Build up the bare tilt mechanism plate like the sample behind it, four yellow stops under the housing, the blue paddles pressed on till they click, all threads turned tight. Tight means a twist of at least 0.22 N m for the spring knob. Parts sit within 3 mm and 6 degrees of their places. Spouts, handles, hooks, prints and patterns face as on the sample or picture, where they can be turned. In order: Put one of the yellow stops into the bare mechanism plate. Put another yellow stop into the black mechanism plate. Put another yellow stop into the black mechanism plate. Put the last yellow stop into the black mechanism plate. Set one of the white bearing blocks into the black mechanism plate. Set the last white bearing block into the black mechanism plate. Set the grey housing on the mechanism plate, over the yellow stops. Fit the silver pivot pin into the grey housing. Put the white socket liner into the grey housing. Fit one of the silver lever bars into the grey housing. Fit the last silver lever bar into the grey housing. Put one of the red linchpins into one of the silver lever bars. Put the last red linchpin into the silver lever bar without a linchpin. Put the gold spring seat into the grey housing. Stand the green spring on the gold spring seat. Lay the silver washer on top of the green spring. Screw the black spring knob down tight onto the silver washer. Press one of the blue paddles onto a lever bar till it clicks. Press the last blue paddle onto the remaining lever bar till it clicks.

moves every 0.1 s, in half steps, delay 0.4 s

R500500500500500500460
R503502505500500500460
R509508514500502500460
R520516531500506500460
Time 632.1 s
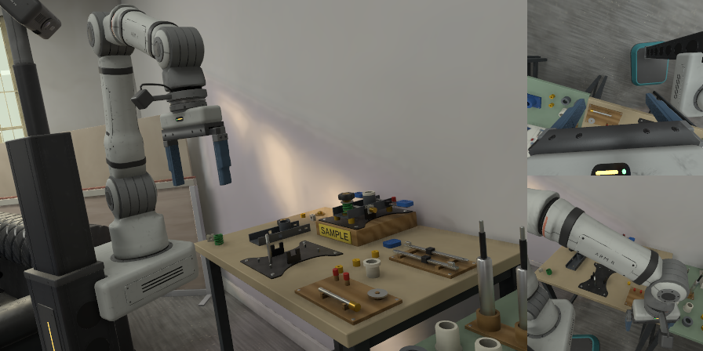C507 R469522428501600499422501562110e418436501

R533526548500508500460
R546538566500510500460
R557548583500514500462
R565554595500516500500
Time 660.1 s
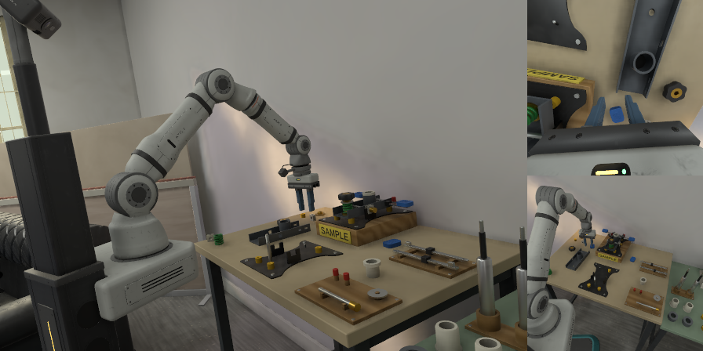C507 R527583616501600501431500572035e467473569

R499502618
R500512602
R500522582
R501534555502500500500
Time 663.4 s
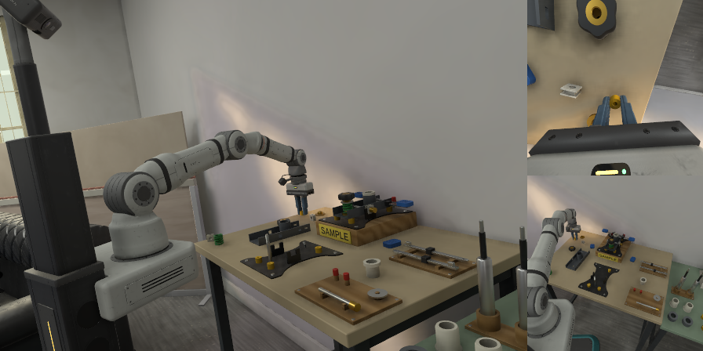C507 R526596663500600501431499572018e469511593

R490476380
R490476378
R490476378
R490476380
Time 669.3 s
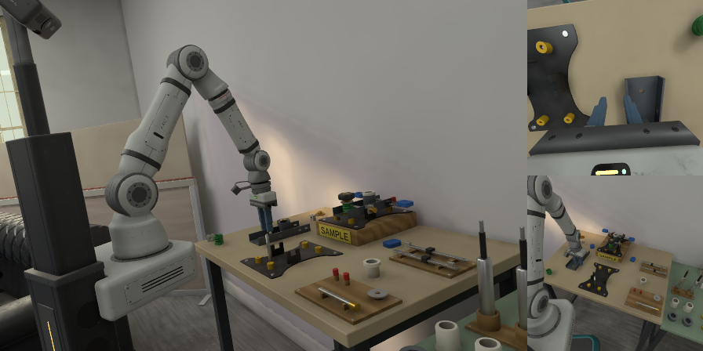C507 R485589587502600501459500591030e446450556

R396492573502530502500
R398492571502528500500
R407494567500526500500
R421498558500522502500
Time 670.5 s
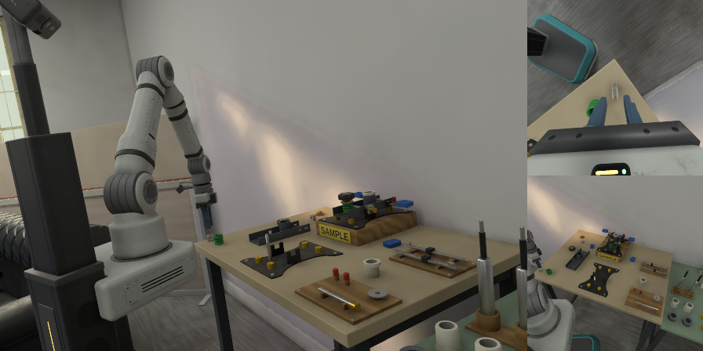C507 R435590622501600501506499600030e422453575

hold
R500508498500502500500
R500518498
R500534498500502500500
R500542498
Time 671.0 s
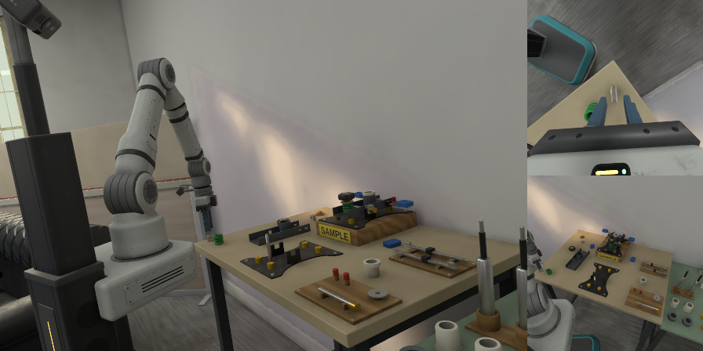C507 R436591622500600501506499600030e422453575

R500536498
R500524500500500500470
R500512500
hold
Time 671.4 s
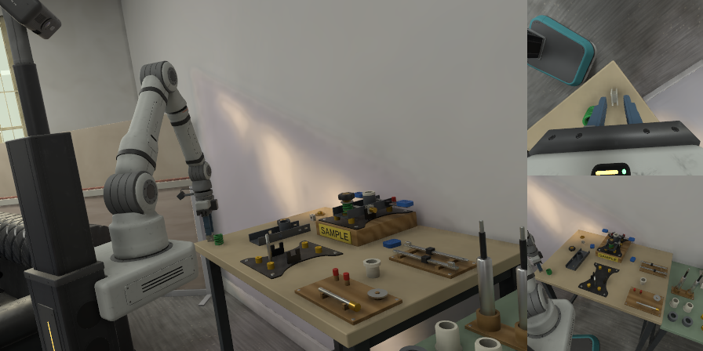C507 R436597622500600501508499600030e424457579

hold
hold
hold
R500496500
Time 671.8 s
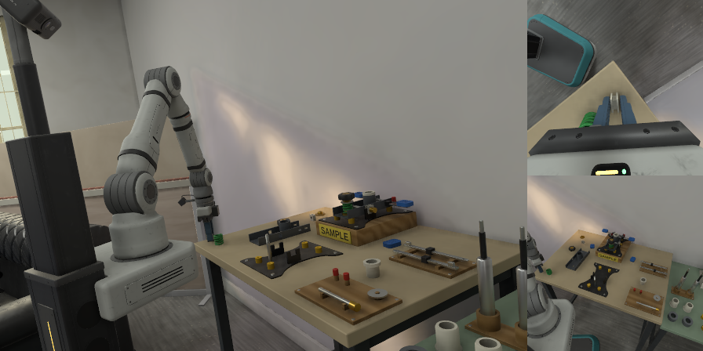C507 R436601622500600501508499600012e424459582

R500488500
R500476498
R503460496
R508444491500498500500
R521438476498494500500
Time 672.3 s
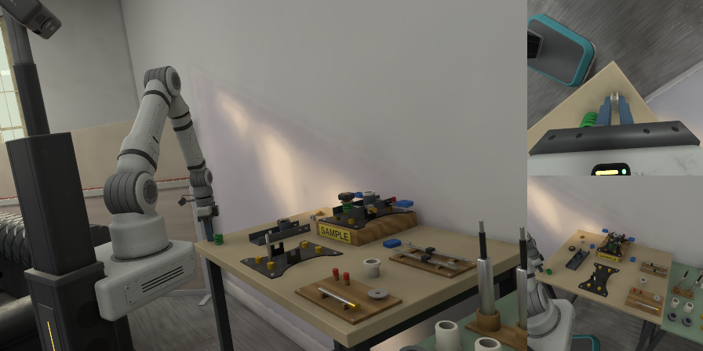C507 R436600622500600501508499600012e424458581

R535442458498490500500
R555462440500486502500
R571480422500482500500
R581494412500478500500
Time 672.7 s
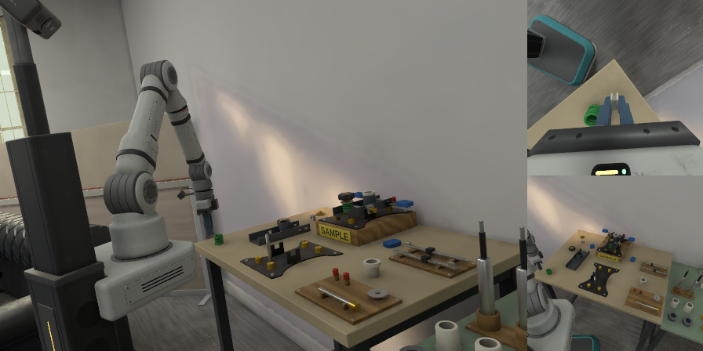C507 R437591620500600501506499600012e423451573

R584500407498476500500
R586502405498476498500
R586504405498478498500
R585504405498478498500
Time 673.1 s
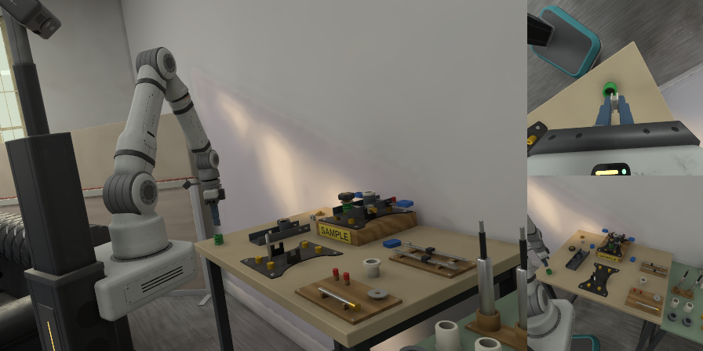C507 R449584607500600501495499600012e429446561

R586502405498476500500
R587502403498476500500
R586502405500476498500
R581502410500478498500
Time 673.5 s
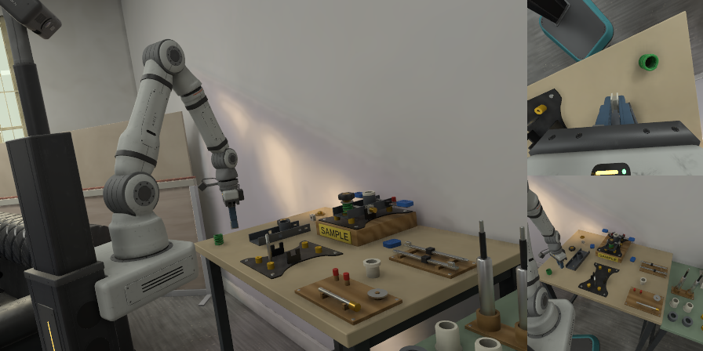C507 R465584589500600501481499598012e436445554

R574504419498480500500
R560506437498484500500
R544510454498488498500
R526514475
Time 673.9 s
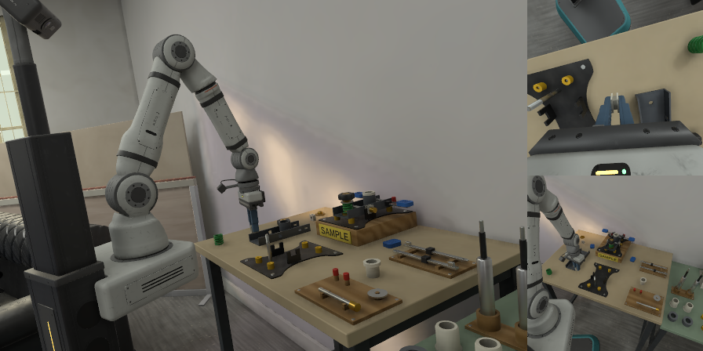C507 R485585567500600502462499593012e447446541

R510518490
hold
R500504500500498500500
hold
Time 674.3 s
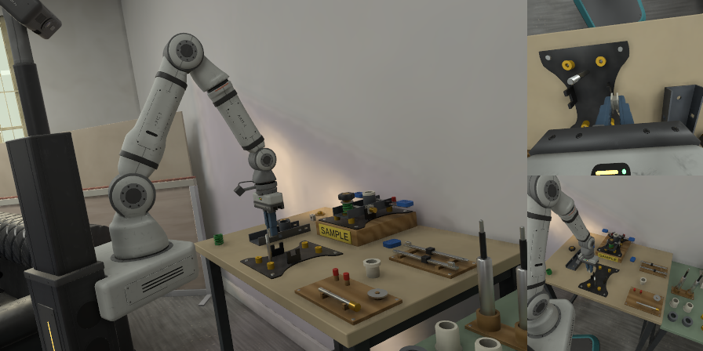C507 R496586555501600501453500588012e453448537

hold
R502506498
R505514497
R505514497
